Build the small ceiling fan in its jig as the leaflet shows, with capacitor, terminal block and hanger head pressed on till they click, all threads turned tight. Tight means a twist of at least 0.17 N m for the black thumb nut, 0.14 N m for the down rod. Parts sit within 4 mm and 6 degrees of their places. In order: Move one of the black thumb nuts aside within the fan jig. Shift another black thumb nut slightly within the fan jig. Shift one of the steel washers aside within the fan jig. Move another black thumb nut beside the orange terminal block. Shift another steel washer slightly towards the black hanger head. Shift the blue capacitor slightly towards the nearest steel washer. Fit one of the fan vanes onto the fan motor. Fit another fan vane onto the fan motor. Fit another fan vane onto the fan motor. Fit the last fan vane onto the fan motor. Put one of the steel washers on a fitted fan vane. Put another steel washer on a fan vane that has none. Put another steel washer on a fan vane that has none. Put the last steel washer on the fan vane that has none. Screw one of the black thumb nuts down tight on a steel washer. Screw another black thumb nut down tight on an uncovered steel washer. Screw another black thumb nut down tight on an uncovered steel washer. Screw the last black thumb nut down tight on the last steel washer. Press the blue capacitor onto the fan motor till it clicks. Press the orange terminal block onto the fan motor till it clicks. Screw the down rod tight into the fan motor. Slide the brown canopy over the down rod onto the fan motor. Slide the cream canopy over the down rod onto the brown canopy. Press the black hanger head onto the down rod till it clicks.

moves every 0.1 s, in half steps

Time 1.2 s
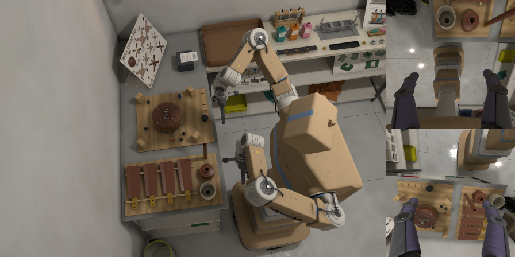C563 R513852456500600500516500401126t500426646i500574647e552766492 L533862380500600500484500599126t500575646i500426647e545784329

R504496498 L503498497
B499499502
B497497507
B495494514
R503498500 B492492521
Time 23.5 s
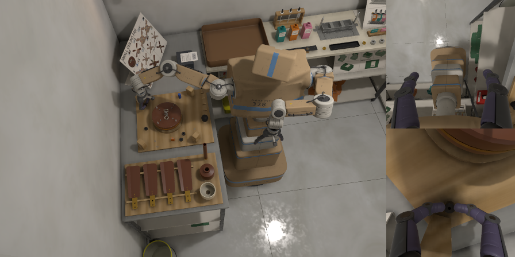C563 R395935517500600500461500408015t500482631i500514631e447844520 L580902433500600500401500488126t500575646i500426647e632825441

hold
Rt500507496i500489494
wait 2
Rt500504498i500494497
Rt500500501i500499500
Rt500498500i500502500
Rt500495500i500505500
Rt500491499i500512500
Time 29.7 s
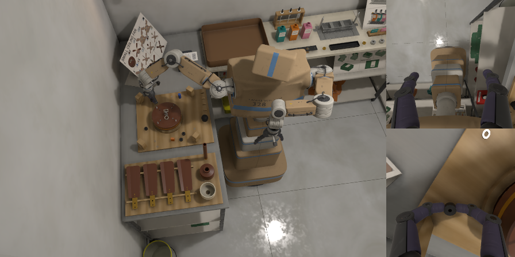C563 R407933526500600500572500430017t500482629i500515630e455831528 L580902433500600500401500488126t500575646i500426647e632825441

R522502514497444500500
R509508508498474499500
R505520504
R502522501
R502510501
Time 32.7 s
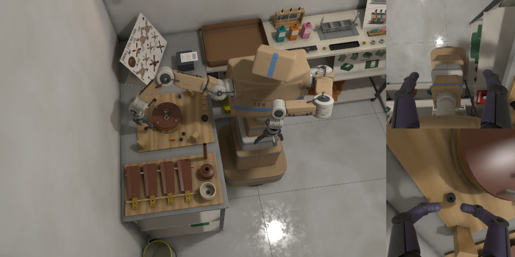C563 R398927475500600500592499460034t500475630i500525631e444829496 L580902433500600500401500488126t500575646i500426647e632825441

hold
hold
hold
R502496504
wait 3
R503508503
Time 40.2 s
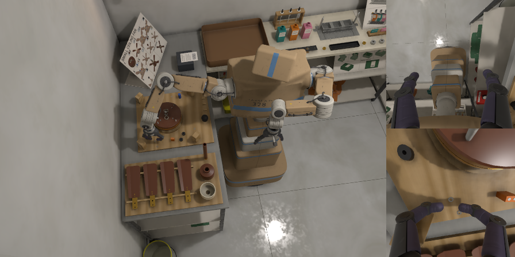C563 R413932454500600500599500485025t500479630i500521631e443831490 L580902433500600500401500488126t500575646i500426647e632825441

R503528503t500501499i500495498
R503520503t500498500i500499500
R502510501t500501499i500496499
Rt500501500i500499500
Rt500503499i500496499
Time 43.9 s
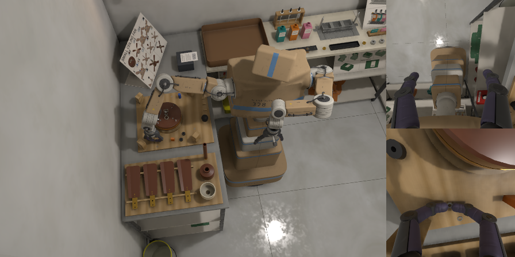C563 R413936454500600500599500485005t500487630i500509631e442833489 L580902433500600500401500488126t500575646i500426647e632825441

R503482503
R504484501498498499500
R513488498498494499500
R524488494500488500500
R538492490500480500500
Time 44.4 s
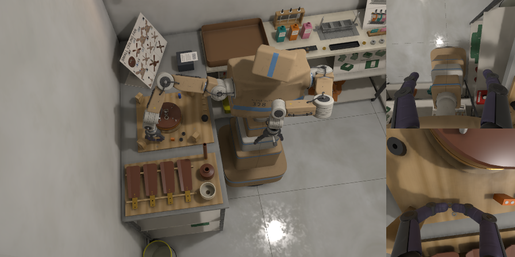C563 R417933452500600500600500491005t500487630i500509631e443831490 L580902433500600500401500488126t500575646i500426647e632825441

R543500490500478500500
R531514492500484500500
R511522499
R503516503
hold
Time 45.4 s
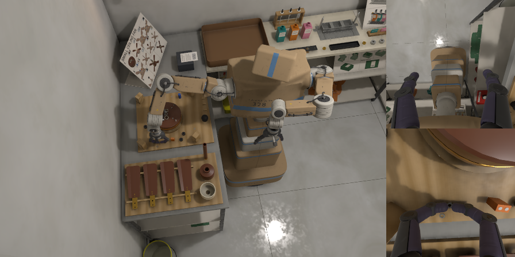C563 R421937451500600500600500501005t500487630i500509631e443832489 L580902433500600500401500488126t500575646i500426647e632825441

R503498503t500496500i500503500
R502494501t500494500i500506500
R500484503t500487500i500515500
R499474504t500491500
R495450506500498500500
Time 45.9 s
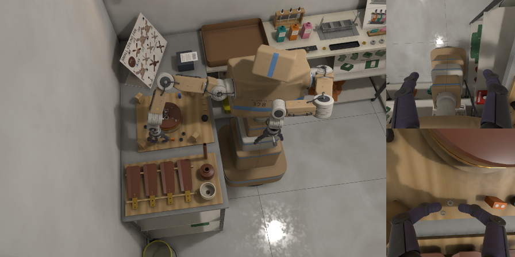C563 R421934451500600500600500501031t500475630i500523631e443830490 L580902433500600500401500488126t500575646i500426647e632825441

R485432514500496500500
R464430527500492500500
R444440534500488500500
R444462534500488500500
R455480530500490500500
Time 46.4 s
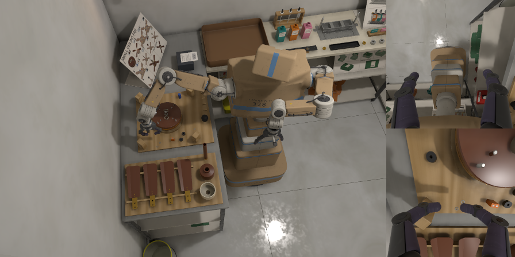C563 R410920458500600500600500510034t500475630i500525631e446823492 L580902433500600500401500488126t500575646i500426647e632825441

R476490519
hold
R500496503
hold
hold
R503498503 B500501500
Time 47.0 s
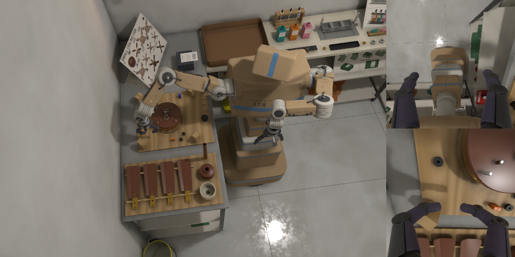C563 R407919459500600500599500511034t500475630i500525631e446823492 L580902433500600500401500488126t500575646i500426647e632825441

B500508500
B500520500
B501534500
B501546499
B501553499
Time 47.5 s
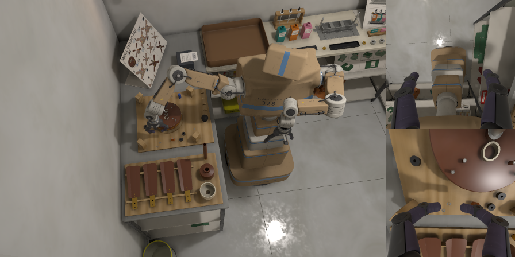C563 R424919461500600500599500511034t500475630i500525631e460822494 L596902434500600500401500489126t500575646i500426647e646825442

B501558500
B501562500
B501557499
B501550499
B501539500
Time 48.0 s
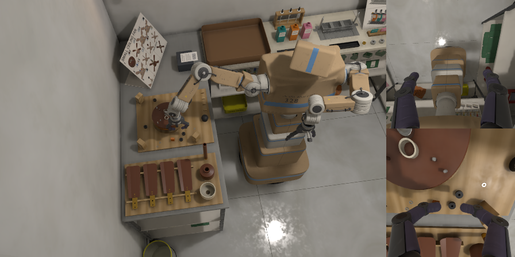C563 R453919464500600500599500511034t500475630i500525631e490823497 L626902437500600500401500489126t500575646i500426647e675825445

B501527500
B500513500
L499498502 B500495500
hold
hold
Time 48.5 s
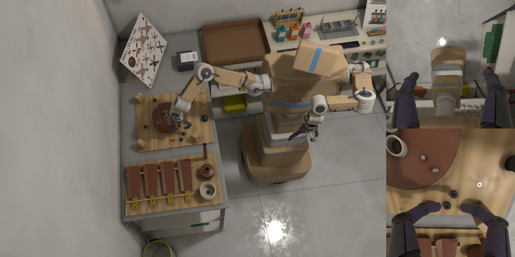C563 R454921464501600500599499511034t500475630i500525631e495823497 L627902437500600500401500489126t500575646i500426647e680825445

hold
hold
hold
hold
hold
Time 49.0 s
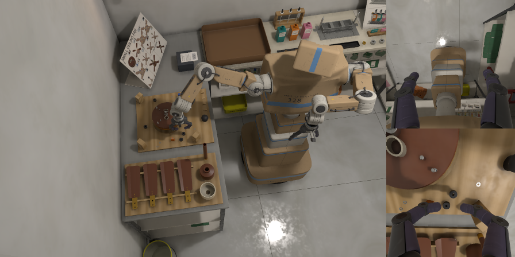C563 R455920464500600500599500511034t500475630i500525631e495823497 L628902437500600500401500489126t500575646i500426647e680825445

hold
hold
R503496503
hold
hold
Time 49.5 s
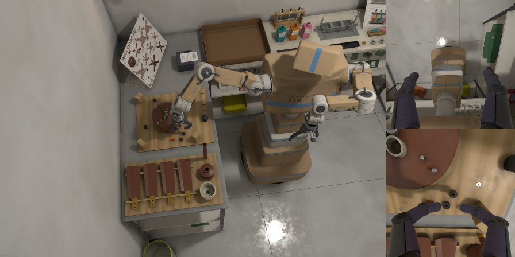C563 R455919464500600500599500511034t500475630i500525631e495823497 L628902437500600500401500489126t500575646i500426647e680825445

hold
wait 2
B500498500
B500496500
B500495500
B500495500
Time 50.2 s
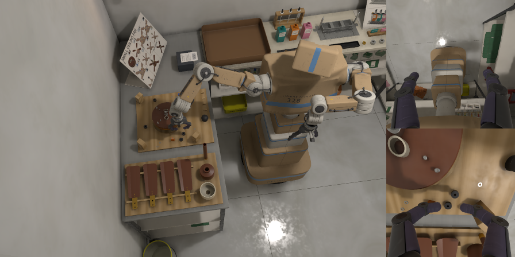C563 R454920464500600500599500511034t500475630i500525631e493823497 L626902437500600500401500489126t500575646i500426647e678825445

L510498504 B500501500
L532498506e527490497
L562498509e549478498
L576498510e568466504
L584496513e576458513
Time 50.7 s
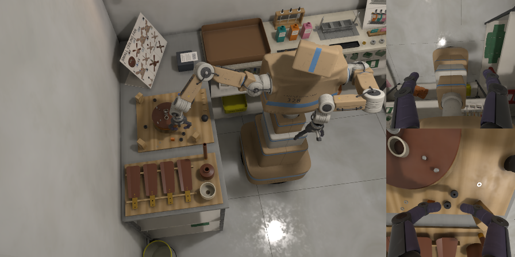C563 R455919464500600500599500511034t500475630i500525631e493823497 L637902438500600500401500489126t500575646i500426647e689820445

L593496515e582458519
L590498515e580476514
L579498513e569492510
L557498507e547498507
L529498504
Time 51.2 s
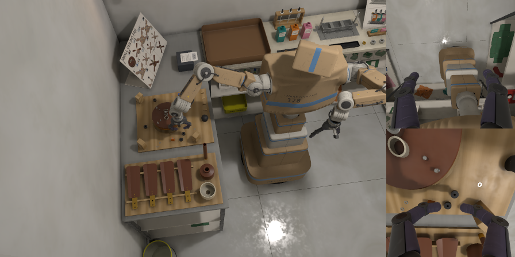C563 R455919464500600500599500511034t500475630i500525631e493823497 L658902441499600500401499489126t500575646i500426647e710815448

hold
L502498504
hold
R506498502
R511508502
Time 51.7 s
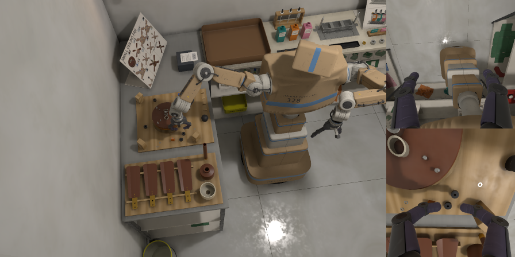C563 R455920464500600500599500511034t500475630i500525631e493823497 L659902441500600500401500489126t500575646i500426647e710815448

R514520502
R514534502500498500500
R511544502
R509546502 L502498501
R506542502
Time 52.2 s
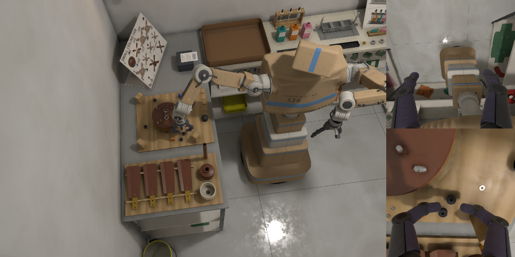C563 R457930464500600500599499512034t500475630i500525631e491828497 L659902441500600500401500489126t500575646i500426647e710815448

R503534503499500502500
R502524501
R502514501
R502508501
hold
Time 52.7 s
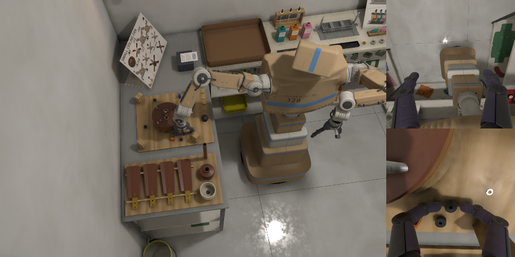C563 R457937464500600500599500512034t500475630i500525631e490831495 L659902441500600500401500489126t500575646i500426647e710815448

hold
hold
Rt500507500i500495500
hold
R503498503i500495500
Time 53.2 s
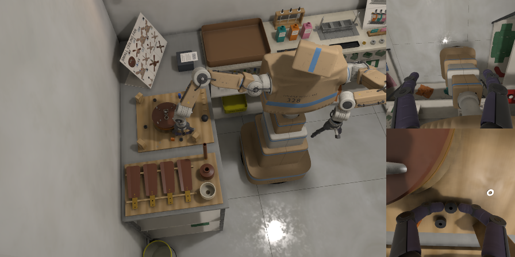C563 R457937464500600500599500512024t500481630i500521631e490832496 L659902441500600500401500489126t500575646i500426647e710815448

Ri500495500
Ri500495500
R502496501t500502500i500495500
Rt500499499i500499499
Rt500501498i500496497
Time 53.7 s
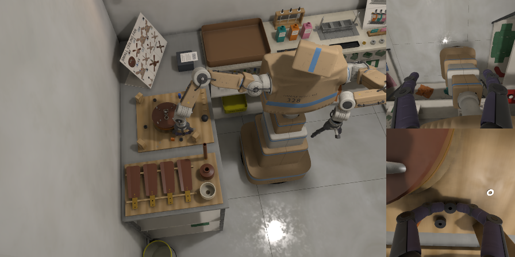C563 R458937464500600500599500512020t500481630i500517631e490832496 L659902441500600500401500489126t500575646i500426647e710815448

Rt500503497i500494496
Rt500505498i500493497
Rt500504498
Rt500505499i500493498
hold
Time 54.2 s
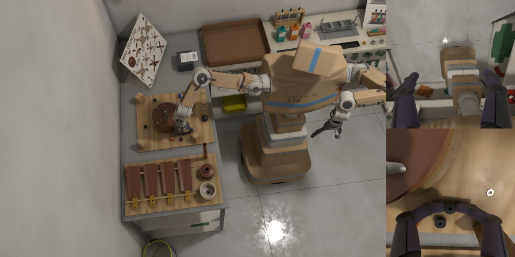C563 R458937464500600500599500512017t500482630i500516630e490832496 L659902441500600500401500489126t500575646i500426647e710815448

Rt500505498i500492497
hold
hold
R503480503
R502464501
R497454492500506500500
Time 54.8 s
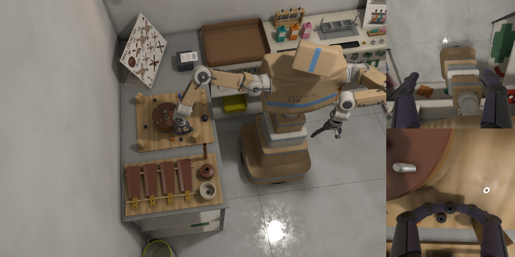C563 R457932464500600500599500511017t500482630i500516630e491829496 L659902441500600500401500489126t500575646i500426647e710815448

R486454480500514500500
R473466461500524500500
R462482446500530500500
R458490439500534500500
R467500453500530500500
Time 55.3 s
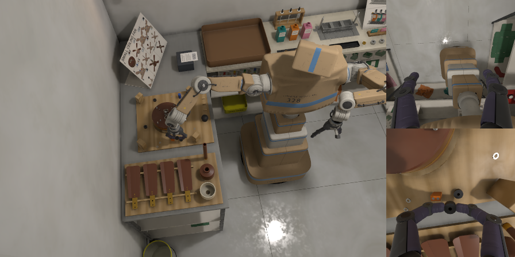C563 R448926451500600500599500486017t500482630i500516630e490834485 L659902441500600500401500489126t500575646i500426647e710815448

R481516473500520500500
R491526486499510502500
R497536497499504502500
R502534501
R503526503
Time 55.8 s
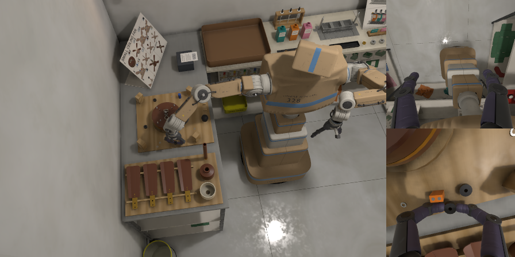C563 R446935448501600500598499479017t500482630i500516630e489843477 L659902441500600500401500489126t500575646i500426647e711815448

R503514503
hold
hold
hold
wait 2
R506496505
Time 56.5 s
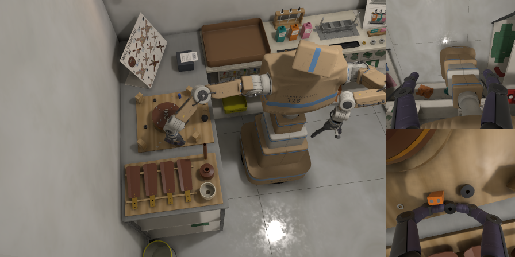C563 R446937447500600500598500479017t500482630i500516630e489844477 L659902441500600500401500489126t500575646i500426647e710815448

hold
hold
hold
Rt500503499i500494498
R505496504t500501500i500499500
Rt500498500i500501500
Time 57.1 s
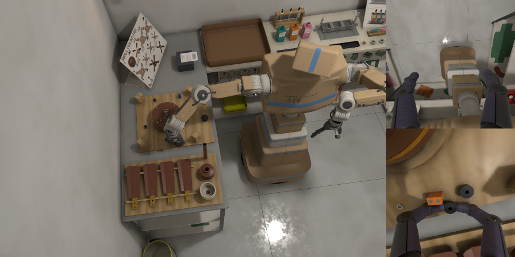C563 R446937447500600500598500479018t500482630i500517631e489844478 L659902441500600500401500489126t500575646i500426647e710815448

R505494504t500496500i500503500
R505484504t500493501i500507499
R505472504t500493500i500508499
R505462507t500496500i500506500
R505458507500494500500t500499499
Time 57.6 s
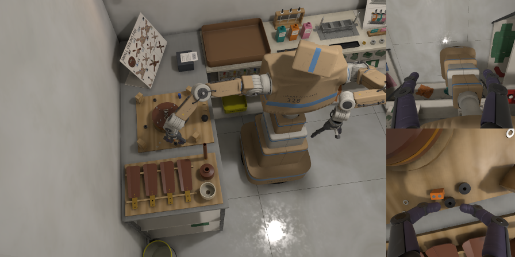C563 R446931448500600500598500480034t500474630i500525630e489841478 L659902441500600500401500489126t500575646i500426647e710815448

R506468508500468500500
R512484511500436500500
R526492522500412500500
R541492538500398500500
R562490560500398500500
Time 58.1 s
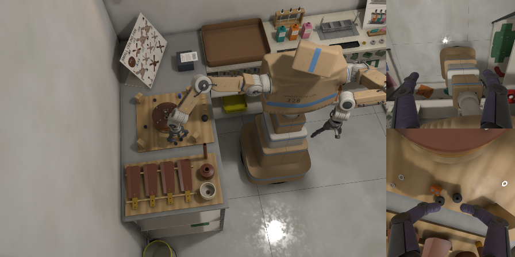C563 R452928453500600500587500549034t500474630i500525631e490832485 L659902441500600500401500489126t500575646i500426647e710815448

R580492575500406500500
R588494579500422500500
R586496578501436498500
R571498565500454497500
R550498546500470497500
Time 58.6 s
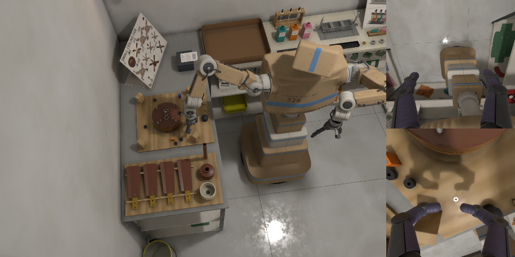C563 R473928472499600499543501590034t500474630i500525631e497816501 L659902441500600500401500489126t500575646i500426647e710815448

R527496524501486498500
R511496509501496498500
hold
hold
hold
hold
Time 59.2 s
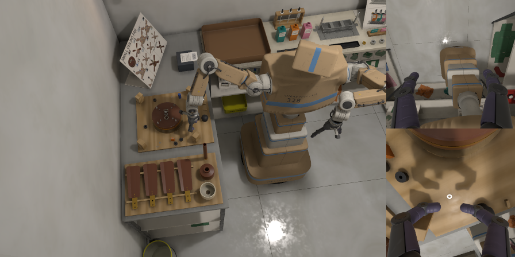C563 R475927473500600500540500592034t500474630i500525631e499814503 L659902441500600500401500489126t500575646i500426647e710815448

R500498503
R499498502
hold
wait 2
R502510501t500506500i500495500
R500524500
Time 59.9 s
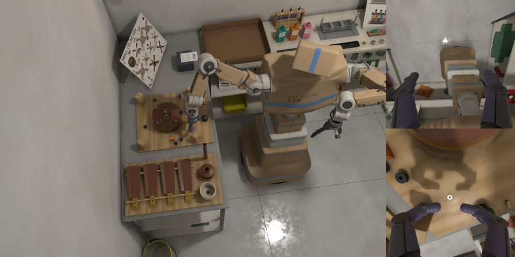C563 R474929473500600500540500592032t500476630i500524631e498815502 L659902441500600500401500489126t500575646i500426647e710815448

R500532500i500495500
R502532501t500500499i500498499
R504528501t500501500i500498500
R502522501t500499500i500497499
R502510501t500501501i500499500
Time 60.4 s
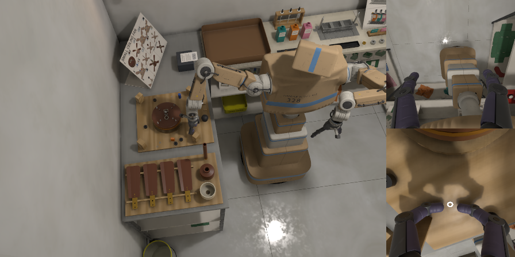C563 R474937473500600500540500592022t500480629i500519630e494821500 L659902441500600500401500489126t500575646i500426647e710815448

Rt500501500i500497499
Rt500501501i500501501
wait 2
R500500503
R500502503
R502496501
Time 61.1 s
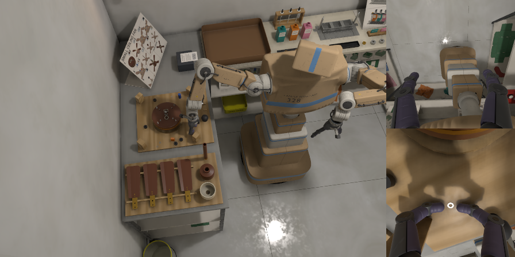C563 R474938473500600500540500592021t500481630i500518630e494821500 L659902441500600500401500489126t500575646i500426647e710815448

R503496503
hold
hold
hold
hold
R500480503
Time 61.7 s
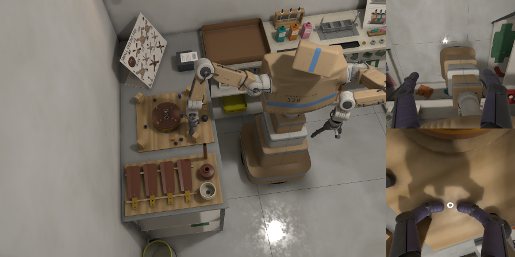C563 R475937473500600500540500592022t500481630i500519631e494821500 L659902441500600500401500489126t500575646i500426647e710815448

R500460503
R503450503
R503452503
R502468501
hold
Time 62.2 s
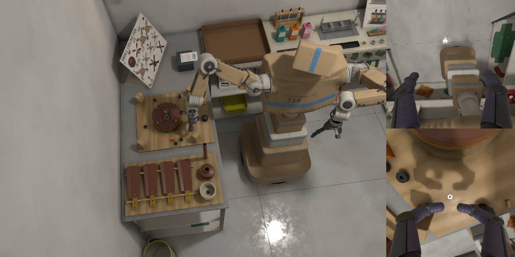C563 R475927473500600500540500592022t500481630i500519631e498814502 L659902441500600500401500489126t500575646i500426647e710815448

hold
hold
hold
R500510503
R500524503
R502532501
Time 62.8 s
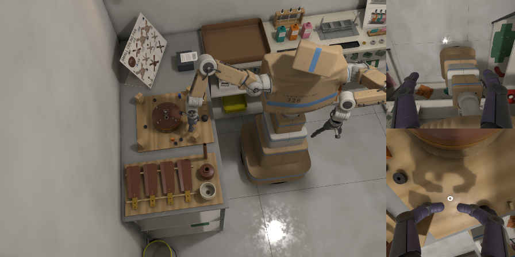C563 R474930473500600500540500592022t500481630i500519631e497816501 L659902441500600500401500489126t500575646i500426647e710815448

R502534501
R503530503
R500520503
R502508501
hold
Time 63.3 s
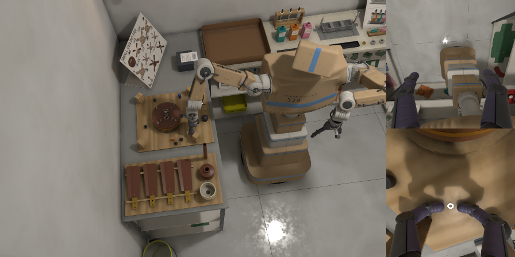C563 R474937473500600500540500592022t500481630i500519631e494821500 L659902441500600500401500489126t500575646i500426647e710815448

hold
Rt500505500i500495500
hold
Ri500495500
Rt500503500i500495500
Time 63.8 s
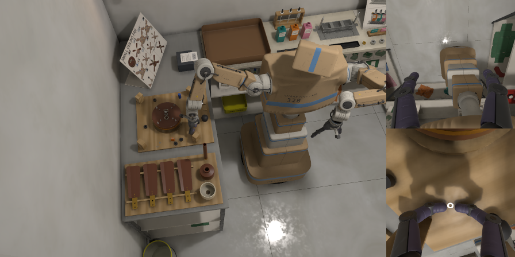C563 R474937473500600500540500592013t500485630i500514631e494821500 L659902441500600500401500489126t500575646i500426647e710815448

Rt500503500i500495500
Rt500503500i500495500
Rt500503500i500495500
Rt500504500i500495500
Rt500500499i500499499
